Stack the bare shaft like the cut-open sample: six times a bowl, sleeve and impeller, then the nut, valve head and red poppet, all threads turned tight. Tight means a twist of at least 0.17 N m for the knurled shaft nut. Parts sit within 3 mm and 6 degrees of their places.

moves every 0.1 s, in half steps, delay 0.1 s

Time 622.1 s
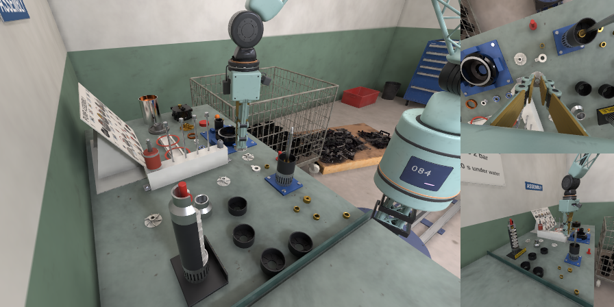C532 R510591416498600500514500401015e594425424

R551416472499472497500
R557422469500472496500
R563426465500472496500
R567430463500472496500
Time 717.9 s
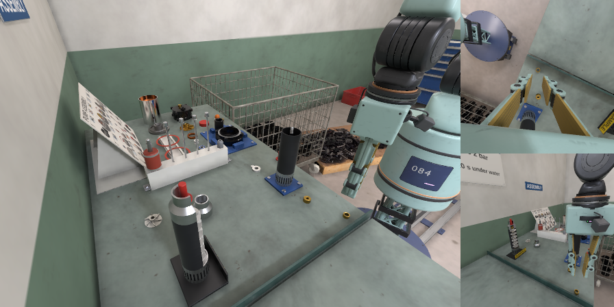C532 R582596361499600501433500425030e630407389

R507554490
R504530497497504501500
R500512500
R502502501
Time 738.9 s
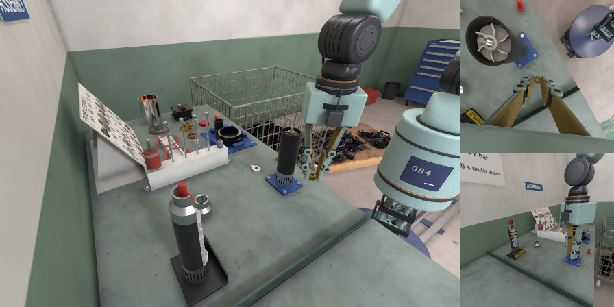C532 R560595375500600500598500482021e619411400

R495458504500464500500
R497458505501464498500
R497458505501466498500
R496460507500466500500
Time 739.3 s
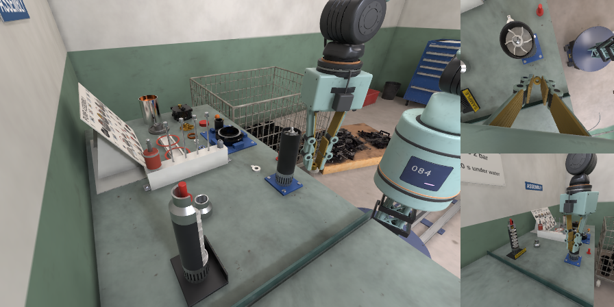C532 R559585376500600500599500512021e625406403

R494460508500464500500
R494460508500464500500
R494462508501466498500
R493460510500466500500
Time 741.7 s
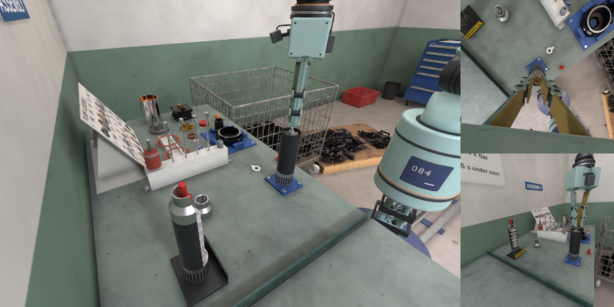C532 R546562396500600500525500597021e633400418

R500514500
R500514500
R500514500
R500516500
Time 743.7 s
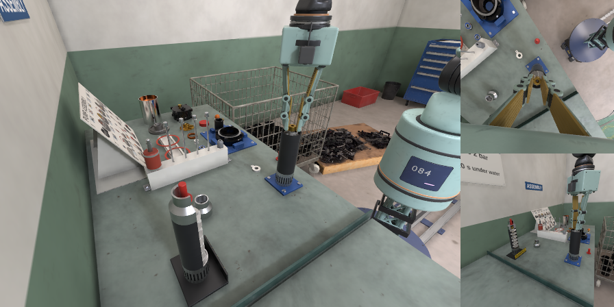C532 R546566396500600500598500479021e630401417

R500502500500582500500
R500502500500582500500
R500502500500582500500
R500502500500582500500
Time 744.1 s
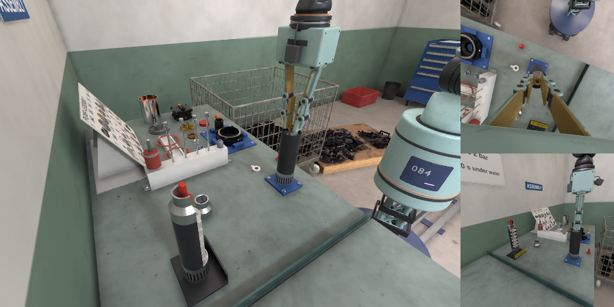C532 R546566396500600500562500421021e630401417

R500502500500584500500
R500502500500582500500
R500502500500582500500
R500502500500582500500
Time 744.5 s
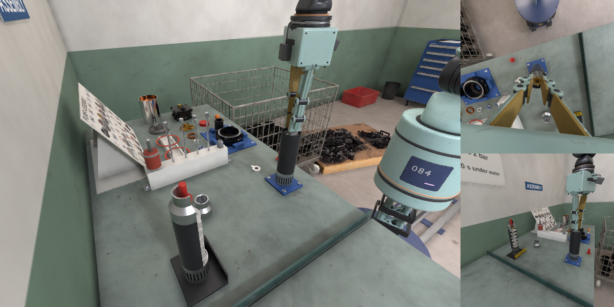C532 R546566396500600500505500400021e630401417

R500502500500582500500
R500502500500582500500
R500502500500582500500
R500502500500582500500
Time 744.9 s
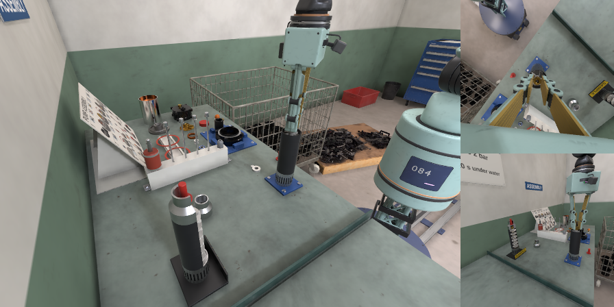C532 R546566396500600500454500411021e630401417

R500502500500582500500
R500502500500582500500
R500502500500584500500
R500502500500584500500
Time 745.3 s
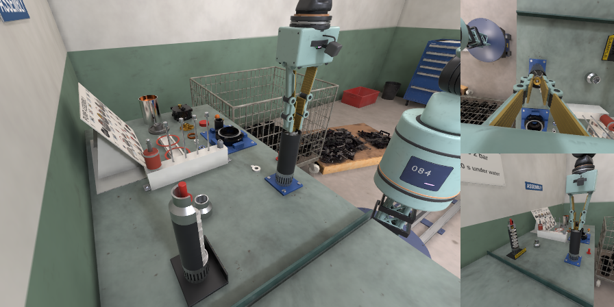C532 R546566396500600500411500454021e630401417

R500502500500582500500
R500502500500582500500
R500502500500582500500
R500502500500582500500
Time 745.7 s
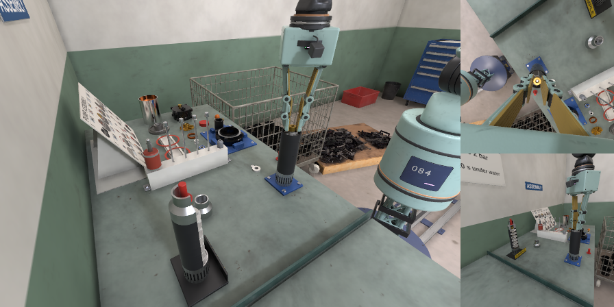C532 R546566396500600500402500521021e630401417

R500502500500582500500
R500502500500582500500
R500502500500582500500
R500502500500560500500
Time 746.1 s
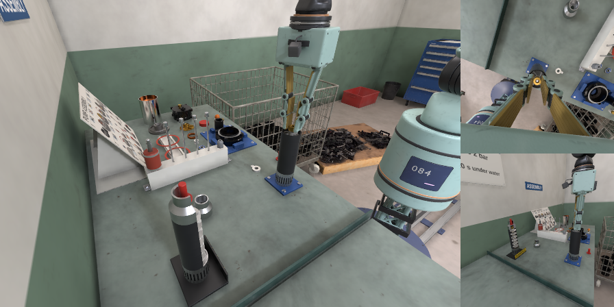C532 R546566396500600500432500573021e630401417

R500502500500528500500
hold
hold
R500502500500498500510
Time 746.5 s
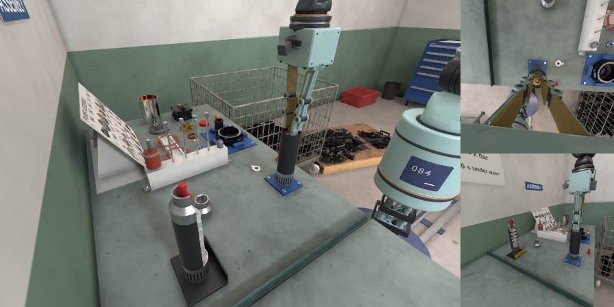C532 R546566396500600500455500589021e630401417

R500502500500500500507
hold
hold
R500500500500490500500
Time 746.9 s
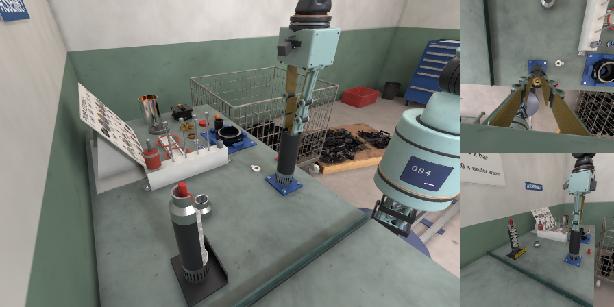C532 R546567396500600500455500589028e630401417

R498500499500462500500
R500500500500432500500
R500500500500418500500
R500500500500418500500
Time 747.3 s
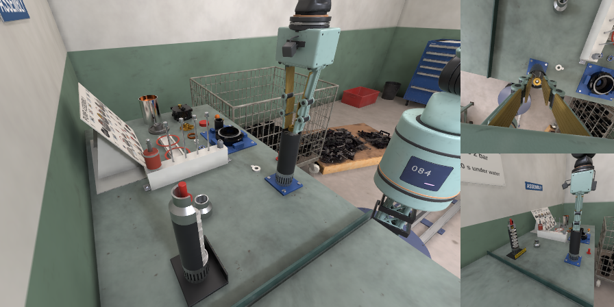C532 R546567396500600500439500579028e630401417

R500500500500418500500
R500500500500416500500
R500500500500418500500
R500500500500418500500
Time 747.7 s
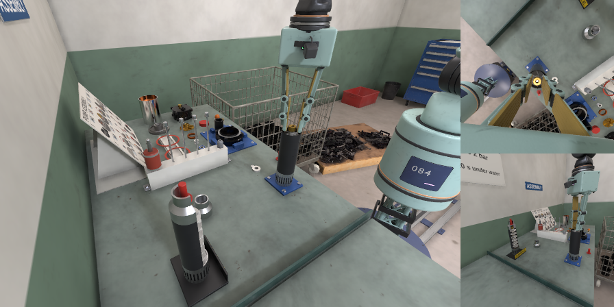C532 R546567396500600500402500521028e630401417

R500500500500418500500
R500500500500418500500
R500500500500418500500
R500500500500418500500
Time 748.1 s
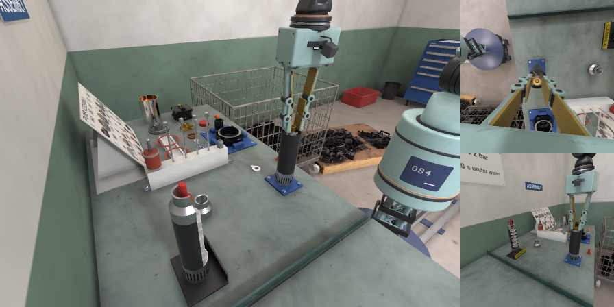C532 R546567396500600500408500461028e630401417

R500500500500418500500
R500500500500418500500
R500500500500418500500
R500498500500418500500
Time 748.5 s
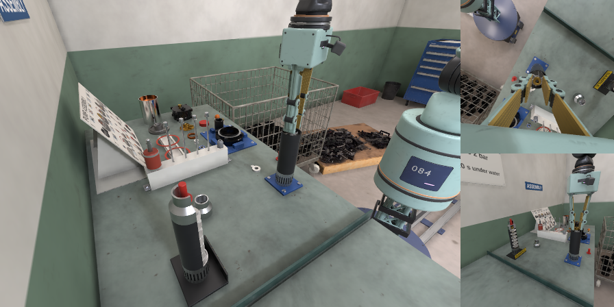C532 R546567396500600500448500415028e630401417

R500500500500418500500
R500500500500418500500
R500500500500418500500
R500500500500418500500
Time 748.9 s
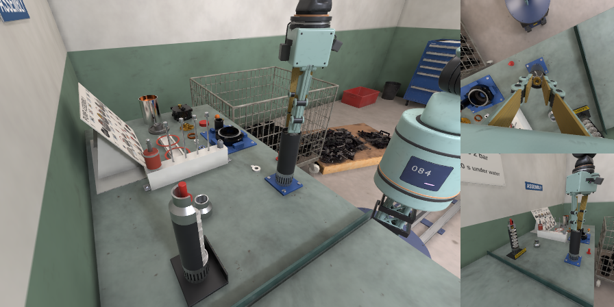C532 R546567396500600500506500400028e630401417

R500500500500418500500
R500500500502418501500
R500500500502416501500
R500500500500418500500
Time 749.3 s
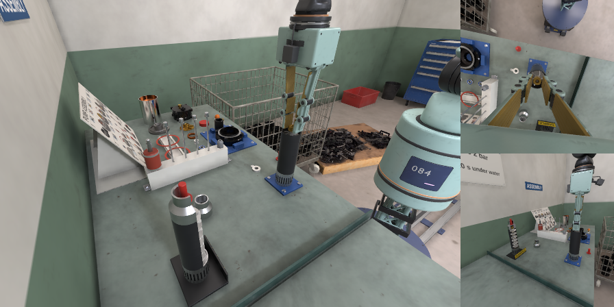C532 R546567396500600500563500422028e630401417

R499500502500418500500
R500500500500418500500
R500500500500418500500
R500500500500418500500
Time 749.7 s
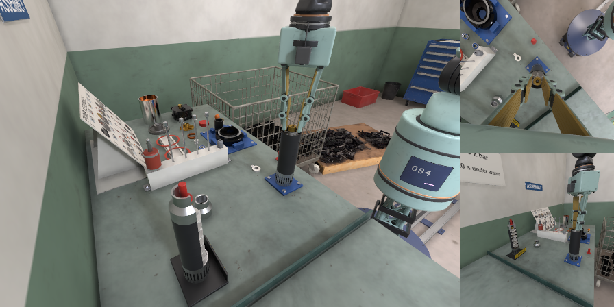C532 R546567396500600500596500473028e630401417

R500500500500418500500
R500498500500418500500
R500500500500418500500
R500500500500418500500
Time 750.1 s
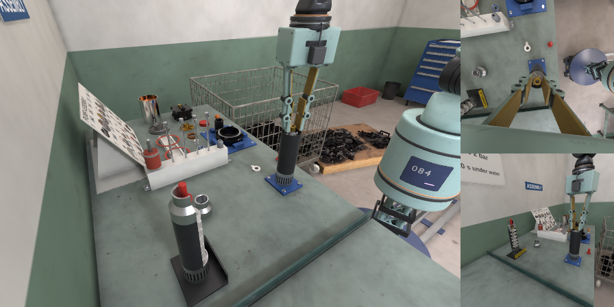C532 R546567396500600500597500526028e630401417

R500500500500418500500
R500500500500418500500
R500500500500418500500
R500500500500418500500
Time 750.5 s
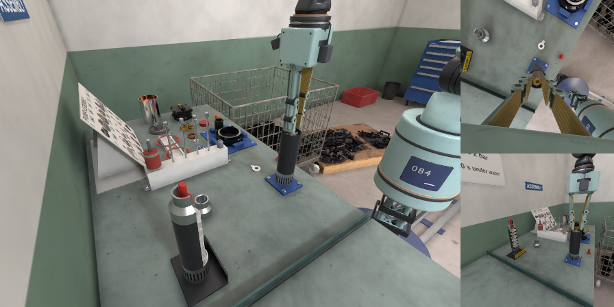C532 R546566396500600500558500582028e630401417

R500500500500418500500
R500500500500430500500
R500500500500462500500
hold
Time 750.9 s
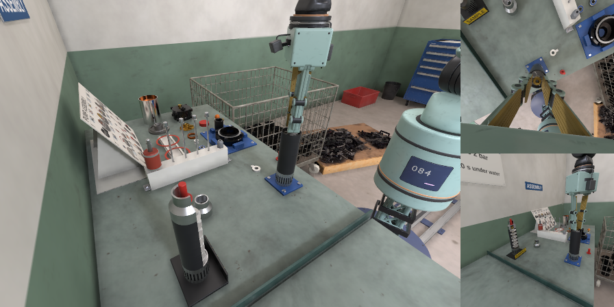C532 R546566396500600500508500600028e630401417

R500500500500500500500
R500500500500500500483
hold
hold
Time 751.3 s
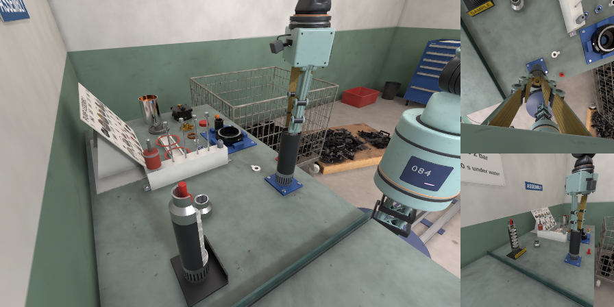C532 R546567396500600500498500600025e630401417

hold
R500500500500514500500
R500500500500546500500
R500500500500572500500
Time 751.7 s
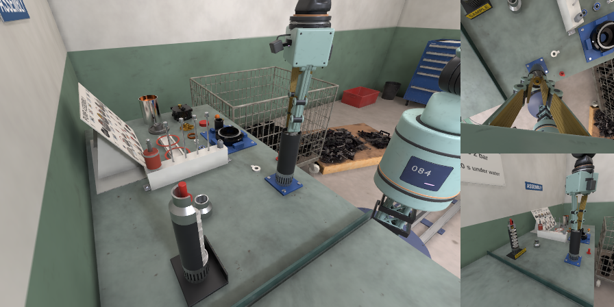C532 R546567396500600500501500600021e630401417

R500500500500582500500
R500500500500582500500
R500500500500582500500
R500500500500582500500
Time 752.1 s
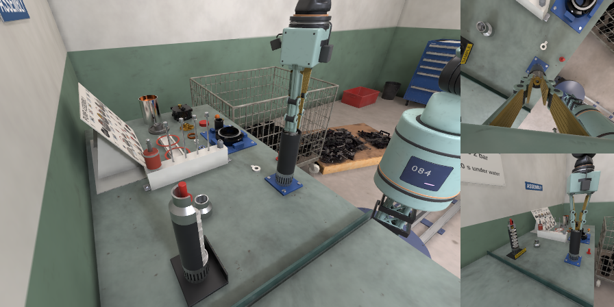C532 R546567396500600500555500583021e630401417

R500500500500582500500
R500500500500582500500
R500500500500582500500
R500500500500582500500
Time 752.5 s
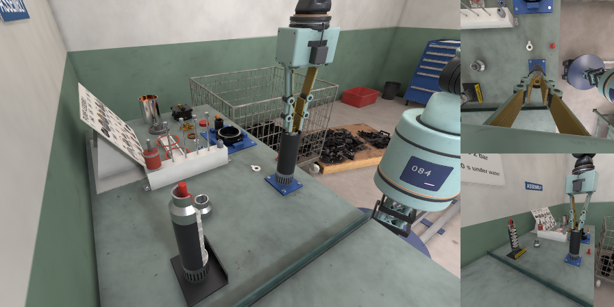C532 R546567396500600500596500529021e630401417

R500500500500582500500
R500500500500582500500
R500500500500582500500
R500500500500582500500
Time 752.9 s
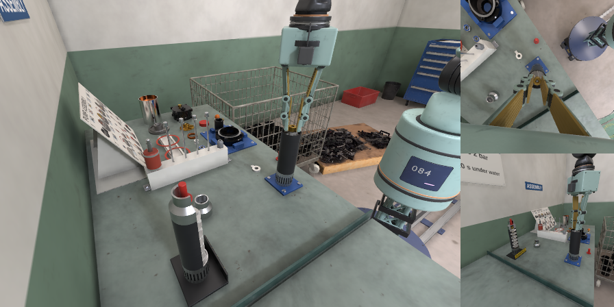C532 R546567396500600500597500476021e630401417

R500500500500584500500
R500500500500584500500
R500500500500582500500
R500500500500582500500
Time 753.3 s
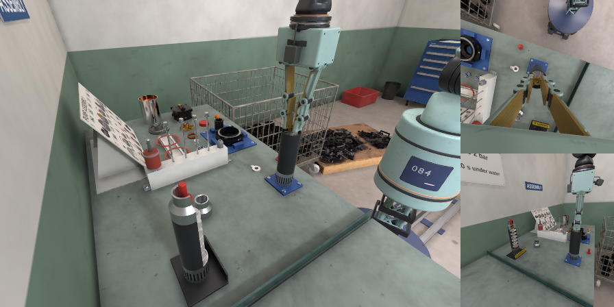C532 R546567396500600500559500419021e630401417

R500500500500582500500
R500500500500582500500
R500500500500582500500
R500500500500582500500
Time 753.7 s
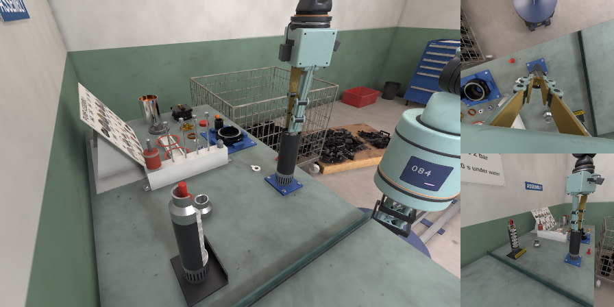C532 R546567396500600500501500400021e630401417

R500500500500582500500
R500500500500582500500
R500500500500584500500
R500500500500584500500
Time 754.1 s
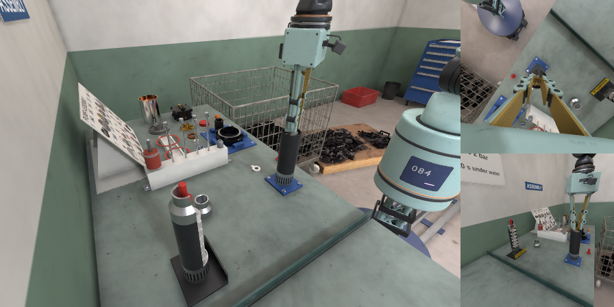C532 R546567396500600500450500413021e630401417

R500500500500582500500
R500500500500582500500
R500500500500582500500
R500500500498582499500
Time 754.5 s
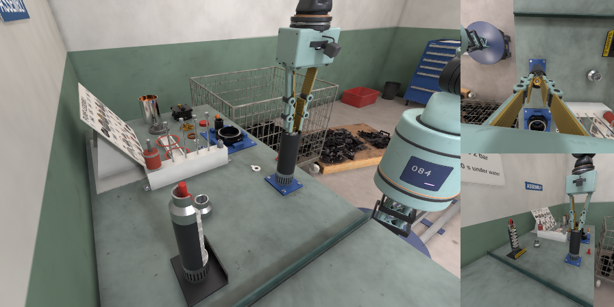C532 R546567396500600501406500466021e630401417

R500500500500582500500
R500500500500584500500
R500500500500582500500
R500500500500582500500
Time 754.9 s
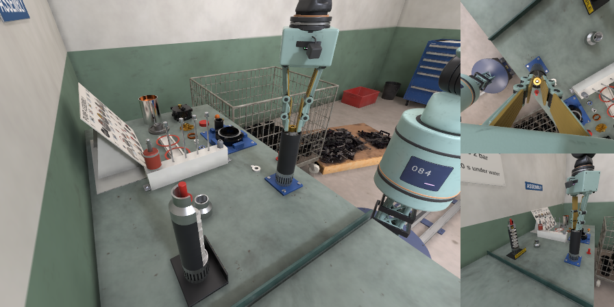C532 R546567396500600500404500527021e630401417

R500500500500582500500
R500500500500582500500
R500500500499582502500
R500500500500564500500
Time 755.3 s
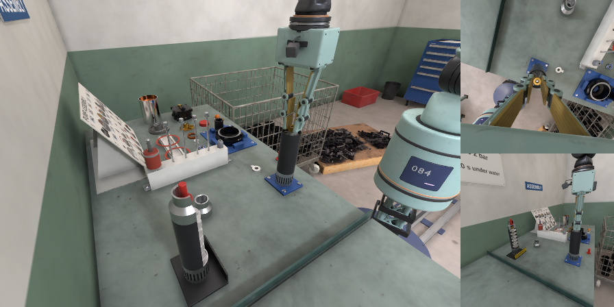C532 R546567396500600500436500577021e629401417

R500500500500532500500
hold
hold
R500500500500500500510
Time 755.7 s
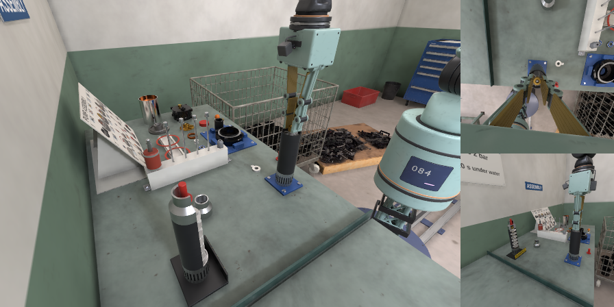C532 R546567396500600500455500589021e630401417

R500500500500500500507
hold
hold
R500500500500494500500
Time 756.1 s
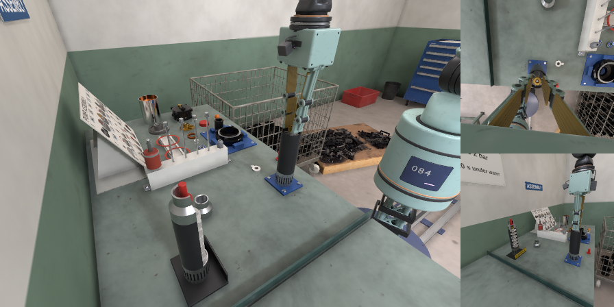C532 R546567396500600500455500589028e630401417

R500500500500466500500
R500500500500434500500
R500500500500420500500
R500500500500418500500
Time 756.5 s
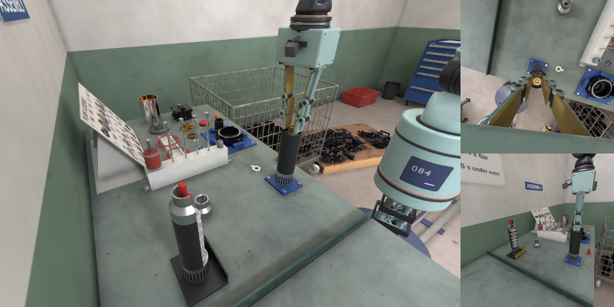C532 R546567396500600500434500575028e630401417

R500500500500418500500
R500500500500416500500
R500500500500418500500
R500500500500418500500
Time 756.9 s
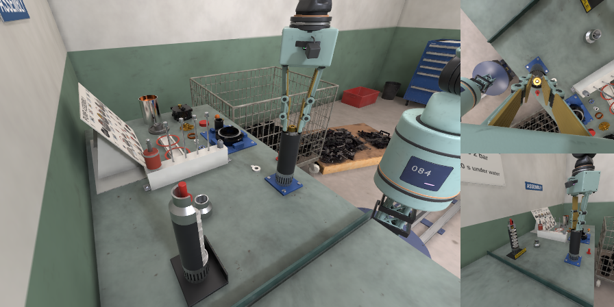C532 R546567396500600500401500515028e630401417

R500500500500418500500
R500500500500418500500
R500500500500418500500
R500500500500418500500
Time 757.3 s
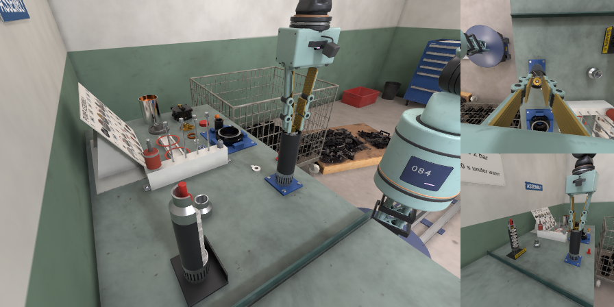C532 R546567396500600500410500456028e630401417

R500500500500418500500
R500500500500418500500
R500500500502416501500
R500500500502418501500
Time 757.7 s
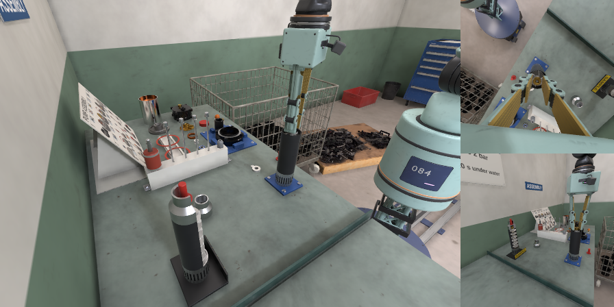C532 R546567396500600500453500412028e630401417

R500500500500418500500
R499500502500418500500
R500500500500418500500
R501500498500418500500
